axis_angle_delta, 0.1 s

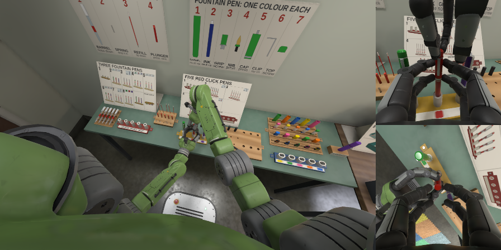R 513 54 150, 0 0 -100, 87 -50 0, 22, tips 18 -19 147, 18 19 146, -18 19 146, -18 -19 146. L 519 72 102, 99 -15 -2, -15 -99 0, 10, tips 19 14 146, 18 -12 146, -18 -13 146, -18 14 146. Base. Camera 99 16 840, 51 11 -86, 22 -98 0

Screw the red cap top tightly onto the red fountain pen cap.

right position: 0.0 0.0 0.0; rotation: -0.12 0.04 -0.99 0.2; gripper: 1.8; thumb: 0.0 0.3 0.0; index: 0.0 -0.2 0.0; middle: 0.0 -0.2 0.0; ring: 0.0 0.2 0.0
left position: 0.0 0.0 0.0; gripper: 0.0; thumb: 0.0 -0.6 -0.2; index: 0.0 0.9 -0.4; middle: 0.0 0.8 -0.3; ring: 0.0 -0.9 -0.3
base: 0.0 0.0 0.0
